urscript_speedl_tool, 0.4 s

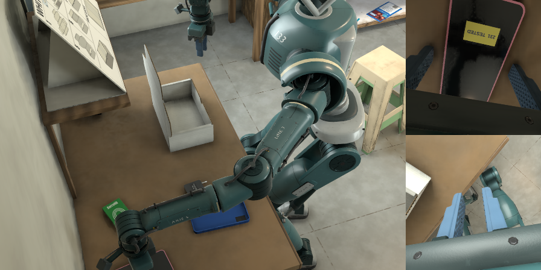R -31 1056 1358, 1 100 0, 36 -1 93, 24. L -189 1171 606, -1 100 0, -44 0 90, 100. Base. Camera 1184, -2 74 68, 100 3 0

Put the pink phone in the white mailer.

speedl(in_tool([0.000, 0.000, 0.000, 0.00, 0.00, 0.00]), a=5) # right
rq_move(199) # right
speedl(in_tool([0.000, 0.000, 0.000, 0.00, 0.00, 0.00]), a=5) # left
rq_move(96) # left
set_base([0.000, 0.000, 0.000])
